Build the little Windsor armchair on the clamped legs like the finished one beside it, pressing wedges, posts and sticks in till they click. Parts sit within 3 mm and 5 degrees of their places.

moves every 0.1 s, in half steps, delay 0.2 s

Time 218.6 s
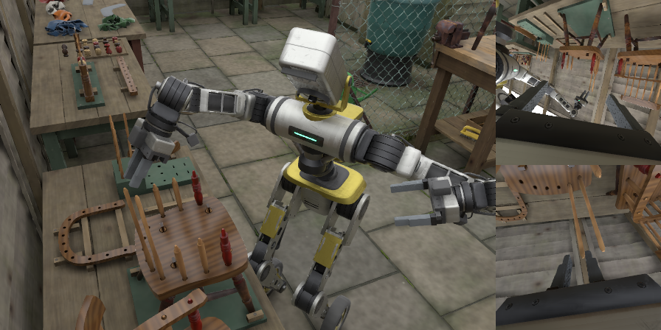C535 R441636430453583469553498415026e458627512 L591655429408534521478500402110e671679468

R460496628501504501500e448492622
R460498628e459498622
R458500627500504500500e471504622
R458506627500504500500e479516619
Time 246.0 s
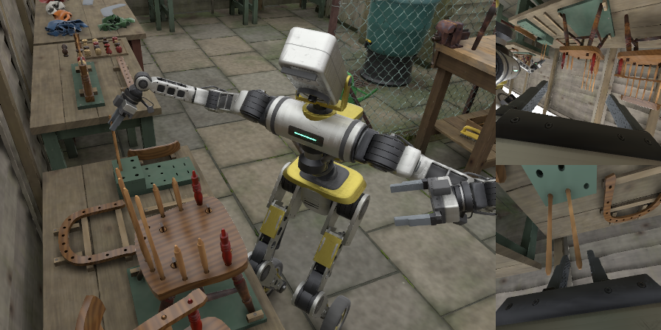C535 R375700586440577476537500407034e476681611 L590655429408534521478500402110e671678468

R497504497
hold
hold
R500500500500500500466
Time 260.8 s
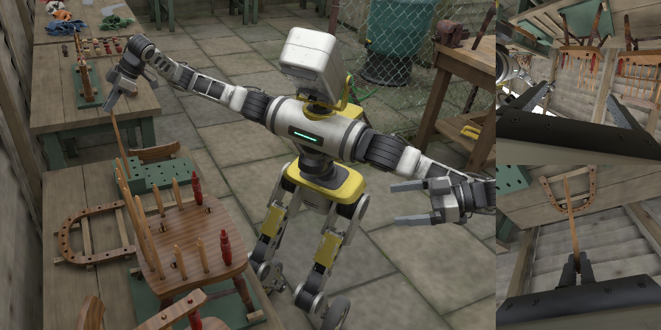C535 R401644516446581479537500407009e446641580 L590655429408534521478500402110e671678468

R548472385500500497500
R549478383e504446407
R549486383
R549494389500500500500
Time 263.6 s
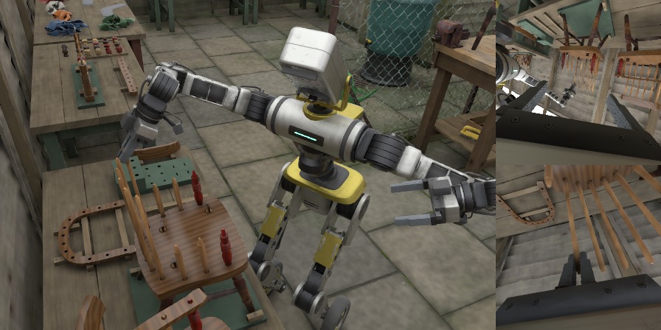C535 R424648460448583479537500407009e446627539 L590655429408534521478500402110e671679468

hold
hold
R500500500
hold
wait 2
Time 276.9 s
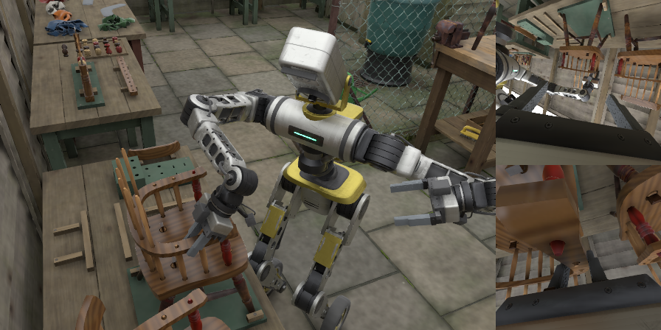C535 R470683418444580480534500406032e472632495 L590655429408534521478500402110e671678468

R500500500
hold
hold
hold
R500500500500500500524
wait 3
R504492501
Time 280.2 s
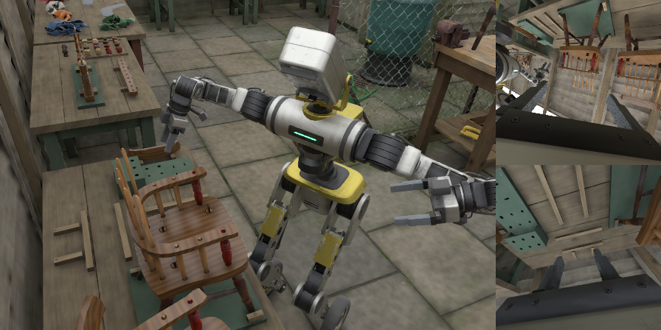C535 R436689539465593486536499407056e469669610 L590655429408534521478500402110e671678468

R459554608503500494500
R461556607504500493500e575522529
R462556605506500494500e561520517
R461556607504498496500e550516512
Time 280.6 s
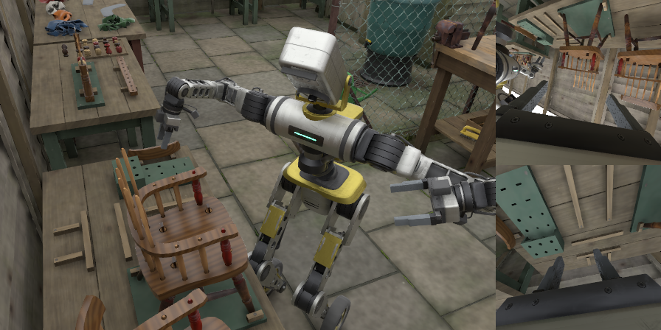C535 R428701563470595488536500407056e490675619 L591655429408534521478500402110e671678468

R461556604503498494500e538510509
R461556604503500494500e521504504
R461556604503500494500e507502501
R459556605503500494500e496502499
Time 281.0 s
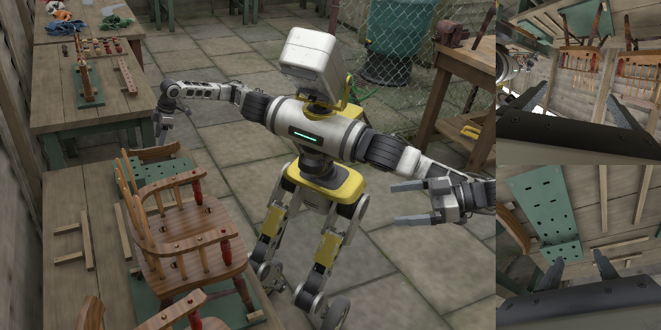C535 R420714587474596490536500407056e498678621 L591655429408534521478500402110e671678468

R459554605504500496500e484500496
R459554602504498496500e473498493
R459554602503498494500e460496489
R459554600503500494500e450500482
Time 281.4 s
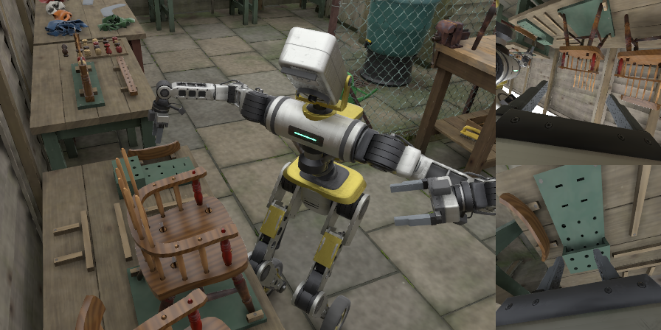C535 R412726611479597491537500407056e495678621 L591655429408534521478500402110e671678468

R462556594504500496500
R467554577504500496500
R475550551
R482542527
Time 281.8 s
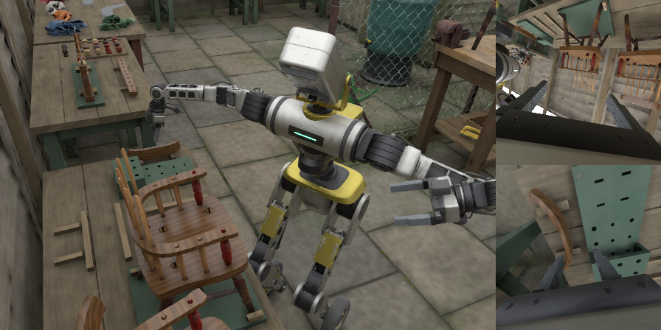C535 R405739632484598493537499407056e483678616 L591655429408534521478500402110e671678468

R490530510e480518483
R496518501
R497510500
hold
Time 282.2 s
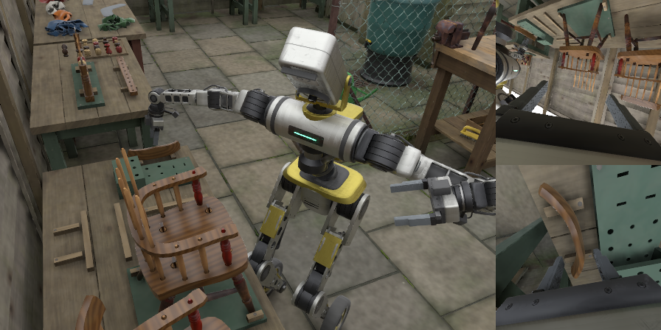C535 R403746636484598493537500407056e478681612 L590655429408534521478500402110e671678468

R499500499
hold
hold
hold
R500524497
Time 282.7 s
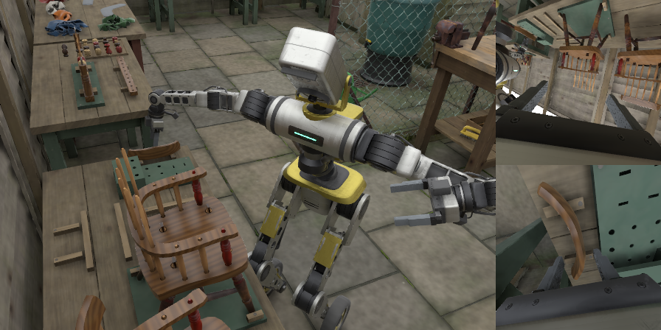C535 R403747636483598494537500407056e478681612 L591655429408534521478500402110e671678468

R500548497
R499556499500500497500
R499554499
R500540497
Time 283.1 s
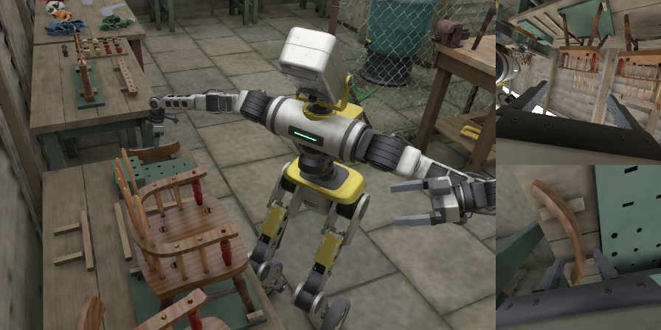C535 R403755635484599493537500407056e475684609 L591655429408534521478500402110e671678468

R501526499
R501514501
R500506500
hold
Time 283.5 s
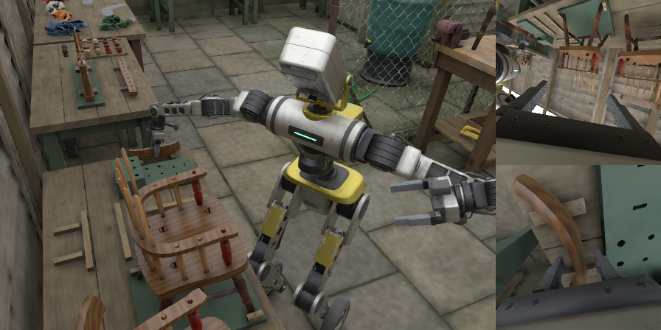C535 R403762635484599493537500407056e472686606 L590655429408534521478500402110e671678468

R500502500
R500502500500500500460
R500500500500500500460
R500498500500500500465
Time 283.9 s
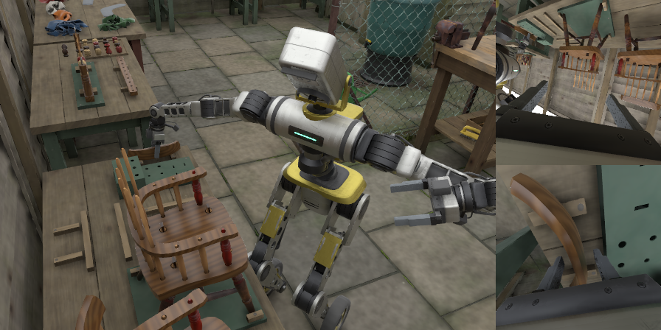C535 R403763635484599493537500407035e472686605 L590655429408534521478500402110e671678468

hold
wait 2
R500470500
R499438496500502500500
R501412482501514501500
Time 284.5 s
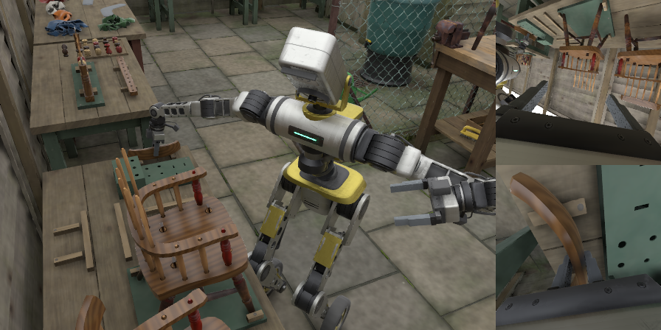C535 R403762635485599493537500407024e473686607 L590655429408534521478500402110e671678468

R501398465501526501500
R502404449501538499500
R502416435500546497500
R502424429501550499500
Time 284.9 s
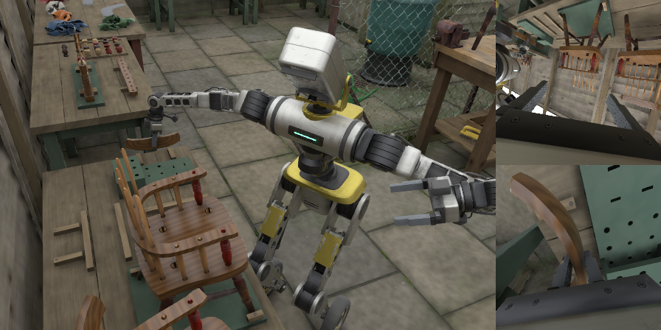C535 R403742630483599497523501403024e483679615 L591655429408534521478500402110e671678468

R502426429501552499500
R502426429501552499500
R503426428500552497500e476490490
R503426428500552497500
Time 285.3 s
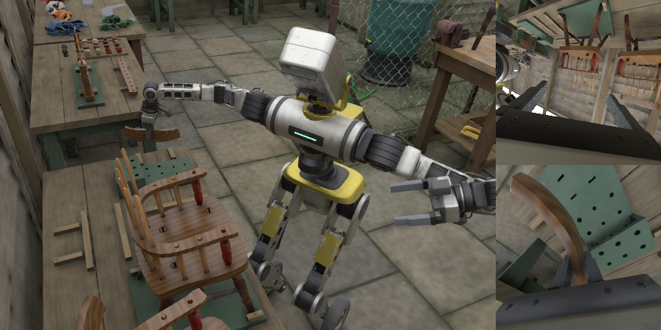C535 R404725615485599505485503401024e483675617 L590655429408534521478500402110e671678468

R502426429501554499500
R503426431501554499500e457464484
R505426429501552499500e457448484
R506426428503552497500e454440478
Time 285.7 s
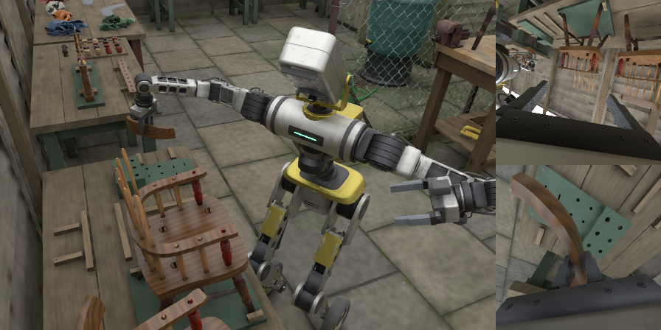C535 R404709599490599511447504415024e475670614 L590655429408534521478500402110e671678468

R505428429503550497500e453446471
R503442442501542499500e464464474
R504458459500532500500e471476478
R502464466499526499500e476482479
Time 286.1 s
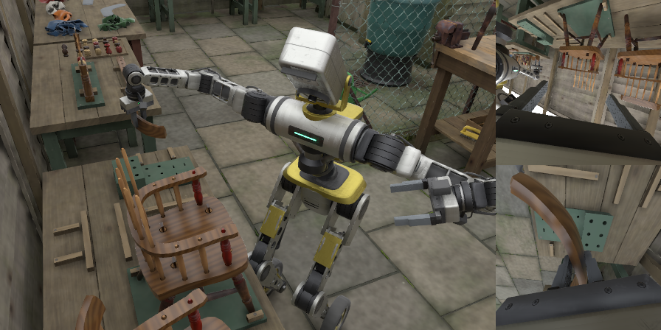C535 R405693584497599516420507441024e465659609 L590655429408534521478500402110e671678468

R501464467500524497500e478474479 Le500502500
R501466470501522499500e483466483 Le500502500
R502472472503520500500e488466483
R501472473500518500500e491466486
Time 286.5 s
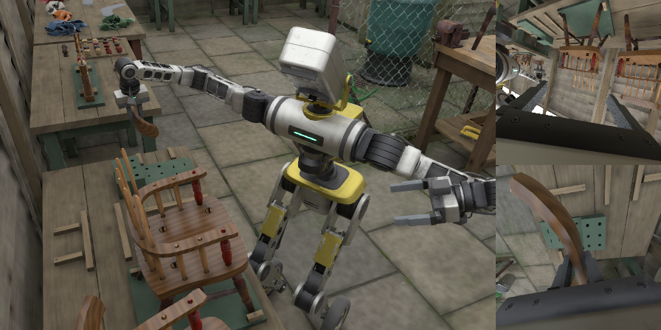C535 R405685576501599516410508458024e461653604 L590655429408534521478500402110e671679468

R502474475500518500500e493466485
R502474475500518500500e493464485
R502468472501520499500e490462479
R502466472501520499500e488464478
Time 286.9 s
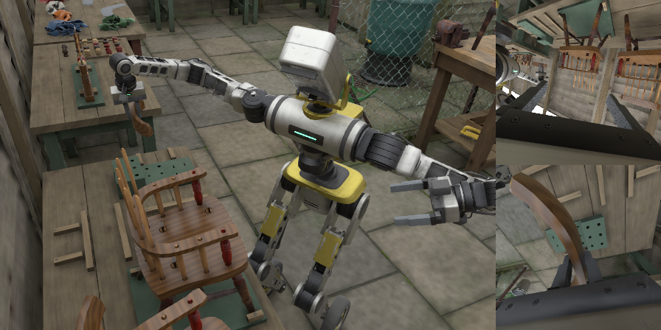C535 R405680571504599517405508471024e459646601 L590655429408534521478500402110e671679468

R501470470500520500500e493464479
R501468470500522500500e494462477
R504468470500522500500e494464477
R504462465501524499500e500442469
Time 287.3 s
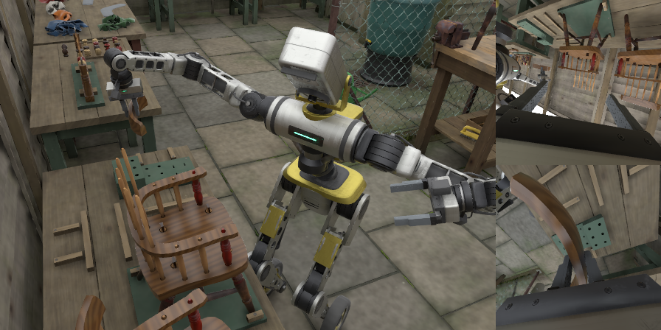C535 R405672564507598516401509487024e456638596 L590655429408534521478500402110e671679468

R503448450501534499500e508408449
R505440441501540499500e512400433
R503448448501536499500e510424438
R501464462500526500500e508450452
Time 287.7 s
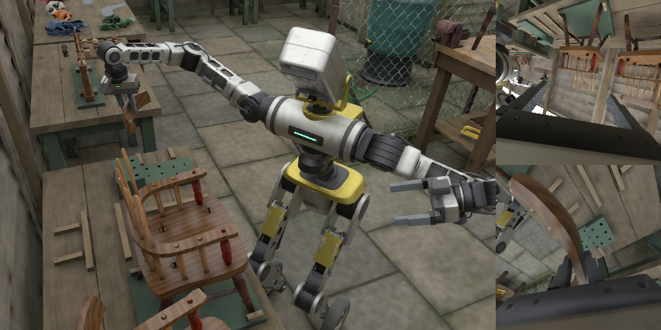C535 R406662555512598515401510511024e457620585 L590655429408534521478500402110e671679468

R500476477500516500500e507470467
R501486487500508500500e505480480
R501492493500504500500e505486489
Re504490493
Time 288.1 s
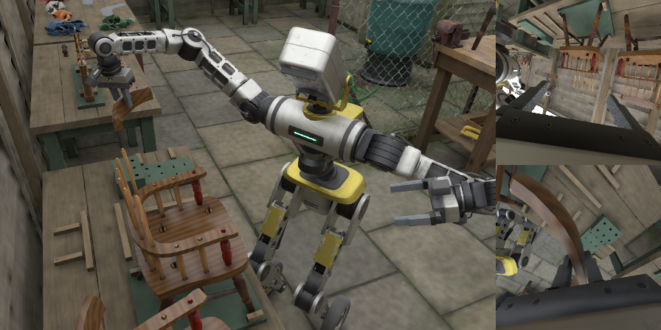C535 R406655547515598514405511528024e458612577 L590655429408534521478500402110e671678468

hold
hold
R500496500 L500498500
R500486500e500488497 L500488500e500488500
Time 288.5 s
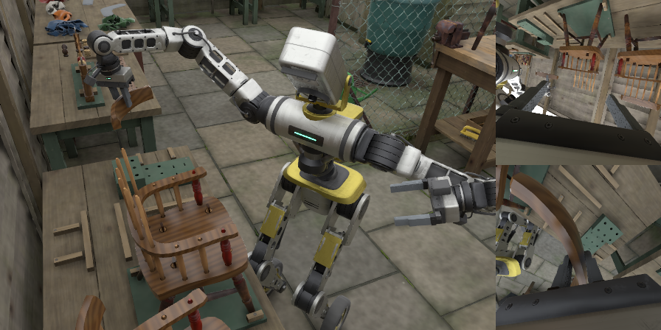C535 R406655546515598513405511529024e459611576 L590655429408534521478500402110e671678468

R500472500e500472500 L500472500e500472500
R501458501e500460500 L500460500e500460500
R501450501e501456496 L500450500e501454496
R500454500e501458496 L500454500e500458497
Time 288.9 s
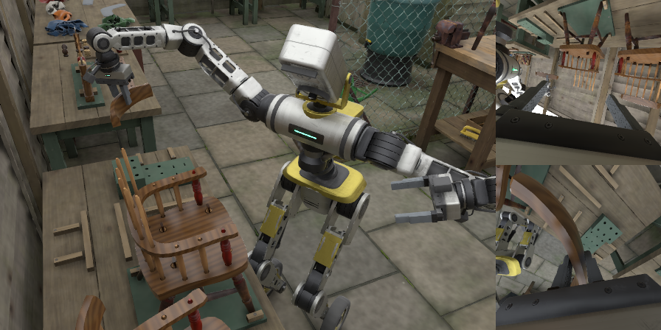C535 R406650546515598513405511529024e459606576 L590650429408534521478500402110e671673467

R500458500e500460497 L500458500e499462499
R500460500e499462499 L500462500e500462500
R500460500e499462499 L500462500e500462500
R500462500e499462499 L500464500e499462501
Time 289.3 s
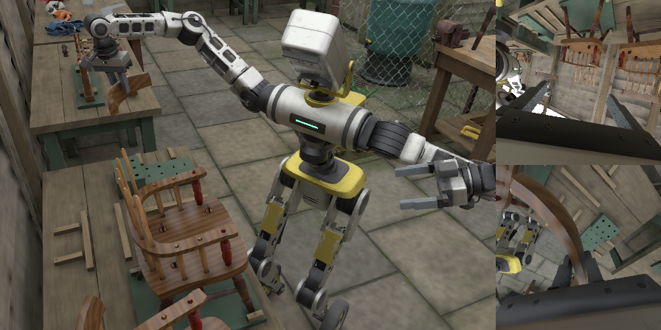C535 R406640546515598513405511529024e459597576 L590640429408534521478500402110e671664467

R500464500e500462500 L500464500e499462501
R500468500e499464501 L501468501e500464503
R500476500e499468504 L501478501e500470508
Re499484504 L500490500
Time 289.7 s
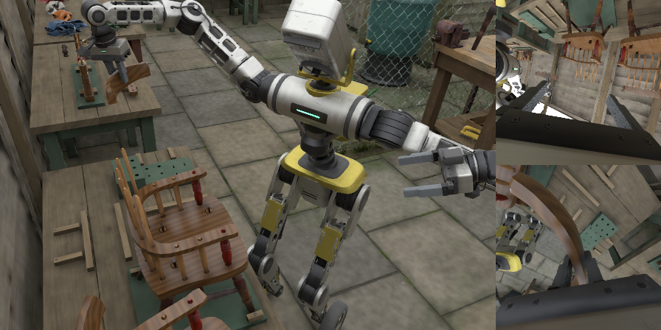C535 R406632546515598513405511529024e459588576 L590632429408534521478500402110e671655467

hold
hold
hold
hold
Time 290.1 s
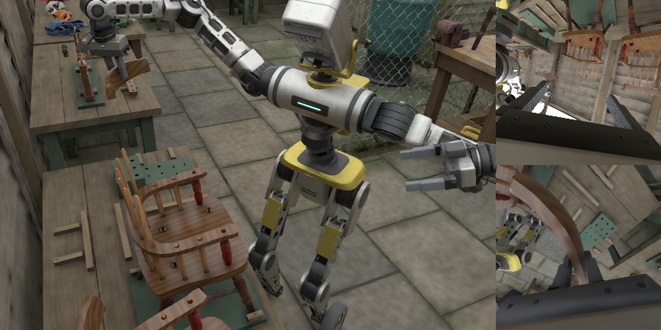C535 R406630546515598513405511529024e459586576 L590630429408534521478500402110e671653468

B500500501
B501500508
B501500520
R500498497 L501500499 B502500533
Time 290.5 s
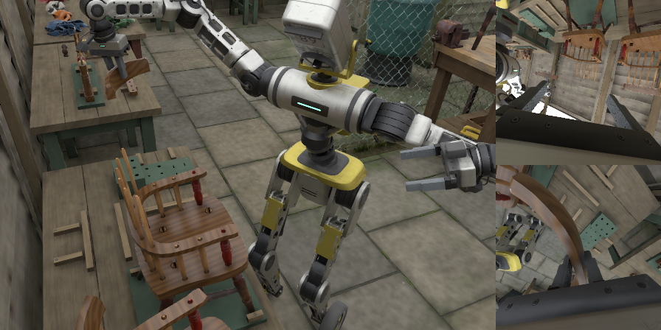C535 R406630545515598513405511528024e458586575 L591630429408534520479500402110e672653469

R501498496 L503500500 B503500544
B504500554
B504500562
B504500568
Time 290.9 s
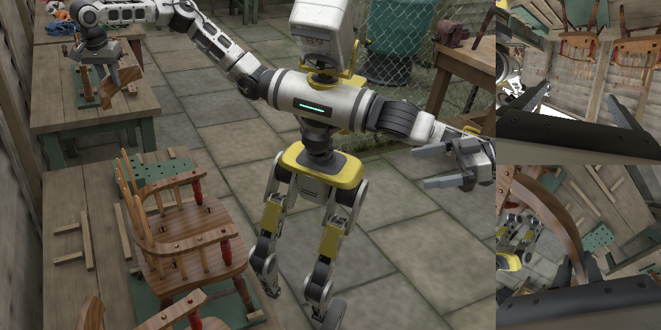C535 R404630523513598515402511516024e453586560 L603630433406534508492500400110e678654482

R501498499 L503500500 B504501573
B505501575
B505500574
B505500572
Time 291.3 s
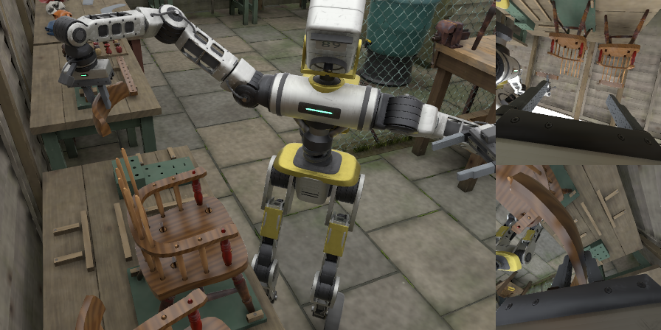C535 R409630485509598518401511494024e448586532 L623630442407534487514500401110e685654506

L499500501 B504500568
B504500561
B503500553
R499500501 B503500543
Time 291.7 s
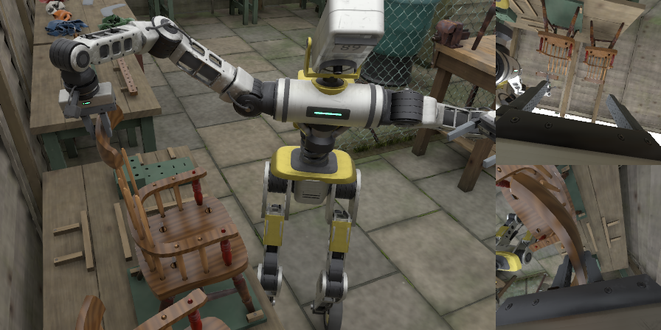C535 R420630452505598520404510473024e448586506 L639630454412534468534500406110e685654530

L499500499 B502500532
B501500520
R497498503 B500500508
L497500500
